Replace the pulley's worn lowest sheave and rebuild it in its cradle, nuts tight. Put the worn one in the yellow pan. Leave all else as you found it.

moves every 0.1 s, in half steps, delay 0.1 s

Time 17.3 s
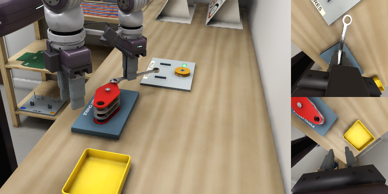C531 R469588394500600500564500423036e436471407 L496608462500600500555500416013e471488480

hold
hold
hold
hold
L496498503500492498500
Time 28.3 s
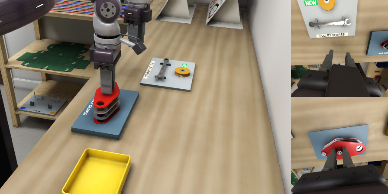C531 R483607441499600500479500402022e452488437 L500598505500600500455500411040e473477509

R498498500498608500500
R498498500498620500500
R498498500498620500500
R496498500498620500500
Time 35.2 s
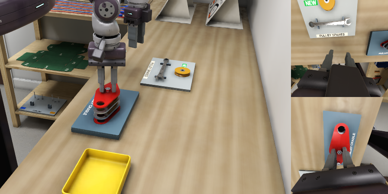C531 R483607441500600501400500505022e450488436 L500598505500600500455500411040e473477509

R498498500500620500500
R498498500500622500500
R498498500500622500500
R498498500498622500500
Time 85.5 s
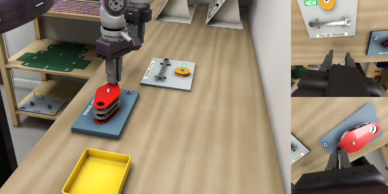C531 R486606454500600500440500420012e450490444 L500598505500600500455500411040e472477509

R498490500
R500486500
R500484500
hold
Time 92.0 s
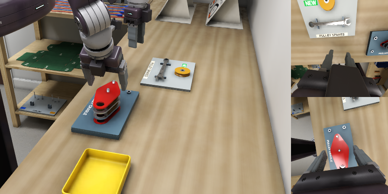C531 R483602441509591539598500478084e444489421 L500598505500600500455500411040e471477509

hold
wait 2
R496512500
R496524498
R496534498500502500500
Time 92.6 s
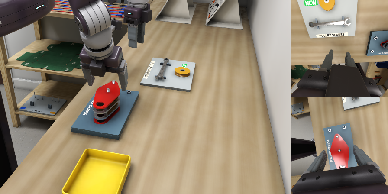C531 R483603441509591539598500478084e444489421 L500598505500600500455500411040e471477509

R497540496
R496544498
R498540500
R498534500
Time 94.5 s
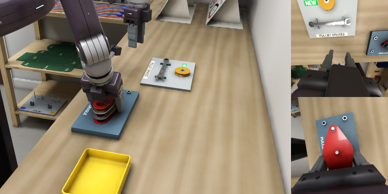C531 R483619440509591539597500478068e449503420 L500598505500600500455500411040e471477509

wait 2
R498492500
R498482500
R498474500
R498470500
R498470500
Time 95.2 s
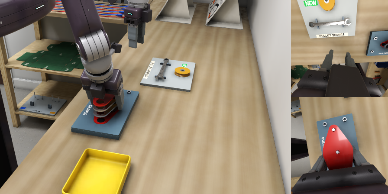C531 R483617440509592539597500478068e448501420 L500598505500600500455500411040e471477509

R498468500
R498468500
R498472500
R498472500
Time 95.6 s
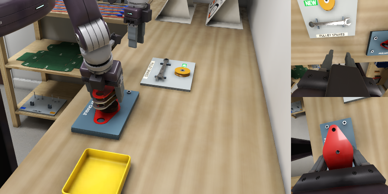C531 R482611440509592539597500478068e447496420 L500598505500600500455500411040e471477509

R498472500
R498474500
R498476500
hold
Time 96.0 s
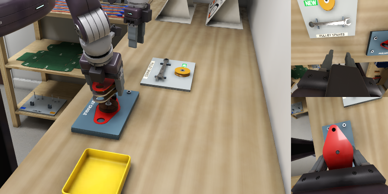C531 R483605440509592539597500478068e445491421 L500598505500600500455500411040e471477509

hold
hold
R498496500
hold
hold
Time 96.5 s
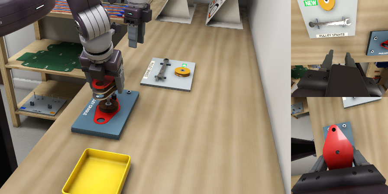C531 R483604440508592539597501478068e445490421 L500598505500600500455500411040e471477509

R498496502
hold
R498496500
hold
L498498500500500500532
R495496493 L495498493500502500500
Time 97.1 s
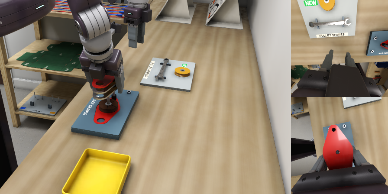C531 R483604440509592539597501478068e445490421 L500598505500600500455500411040e471477509

R491496489 L494500487500504500500
R488496484 L492500481500506500500
R486496482 L491500477498510500500
R486498482 L489500472498514500500
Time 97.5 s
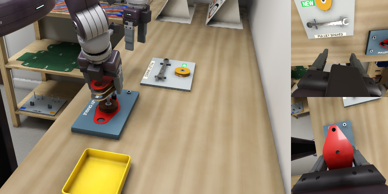C531 R482604438509592539597500478068e444490419 L500598502500600500453500412072e471478507

R488498484 L488500468500516500500
R488496484 L487500462500518500500
R488496482 L485502456500522500500
R488496482 L484502452500526500500
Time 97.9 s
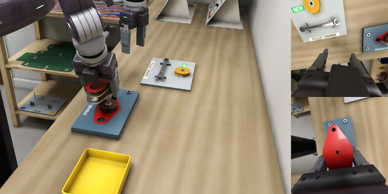C531 R479604435509592539597500478068e443489417 L498598495500600500443500418072e470478503

R488496482 L482502447498530500500
R488496484 L482502447498532500500
R486498484 L482502447498536500500
R486498484 L484500450498540500500
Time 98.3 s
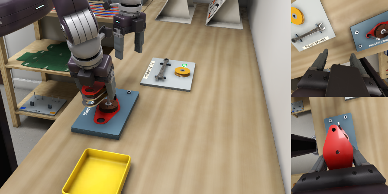C531 R477604431509592539597500478068e442489415 L494599484500600500427500432072e468479495

R488496484 L484502450500542500500
R488496484 L484502450500544500500
R488496484 L482502449498544500500
R488496484 L482502447498544500500
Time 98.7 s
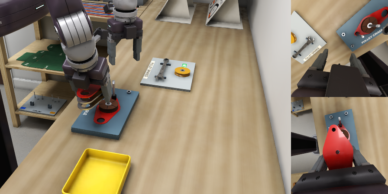C531 R475604427509592539597500478068e441489412 L491600473500600500410500457072e466480488

R488496484 L484502450498544500500
R488498484 L484502450498540500500
R488498484 L484502450498536500500
R488496484 L482502449500534500500
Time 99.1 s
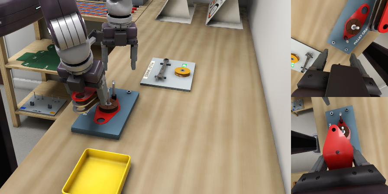C531 R473604423509592539597500478068e440488410 L488601462500600500401500488072e463481481

R488496484 L484502450500530500500
R490496485 L486502454498526500500
R490496485 L485502458498524502500
R490496485 L487500462500522502500
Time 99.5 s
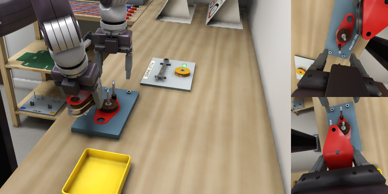C531 R471604420509592539597500478068e438488407 L485602451500600500401500511072e460484475

R488496484 L490500469500518500500
R488496486 L491500475498514500500
R488496486 L492500481498510500500
R490498487 L494500485498506500500
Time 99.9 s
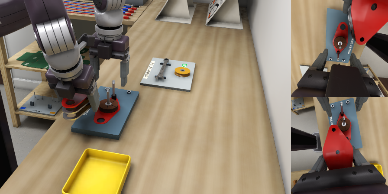C531 R469604416509592539597500478068e437488405 L483602443500600500403499525072e459485470

R490498487 L495500489500504500500
R490496485 L497498494
R488496484
R488496486 L498498502
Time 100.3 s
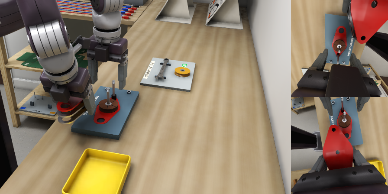C531 R467604412509592539597500478068e436488402 L482602441499600500404499529072e458486469

R488496486
R490496487
R491496489
R495496495
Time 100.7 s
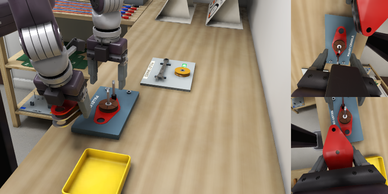C531 R464604409509592539597500478068e435488400 L482602440499600500404499528072e458486469

hold
hold
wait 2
L500500504
R500496504 L499500506
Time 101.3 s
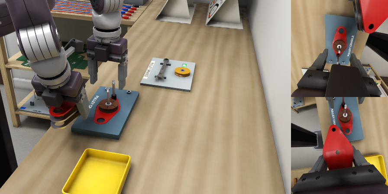C531 R464604408508592539597501478068e434488399 L482602441499600500404499528072e458486469

hold
hold
hold
L498510504
L498522502
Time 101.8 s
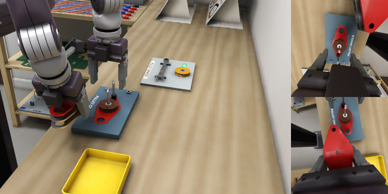C531 R464604408508592539597501478068e434488399 L482603441499600500404499528072e458486469

L498536502
L500546502
L498550502
L498544502
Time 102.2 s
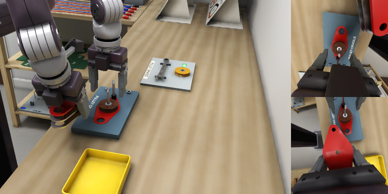C531 R464604408508592539597501478068e434488400 L482610441499600500404499528072e460492467

L498536504
L500528504
L498520502
L498516502
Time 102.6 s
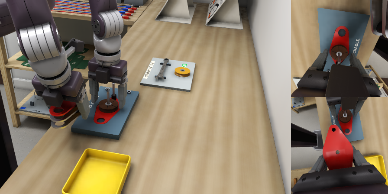C531 R464604408508592539597501478068e434488399 L482619441499600500404499528072e462499464

L500508502
L500502502
hold
hold
